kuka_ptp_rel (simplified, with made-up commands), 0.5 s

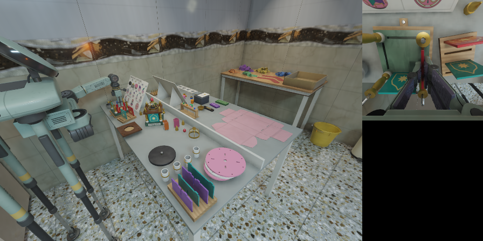R joints -96 104 81 88 76 99 6, 574 423 102, 0 0 -100, 0 -100 0, 4. Torso joints 575. Base. Camera 265 -942 663, 51 70 -51, 79 -61 -4

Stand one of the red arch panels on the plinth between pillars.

PTP_REL {A1 -0.19, A2 -0.02, A3 0.06, A4 0.54, A5 0.38, A6 -0.43, A7 -0.26}
GRIP(16.1)
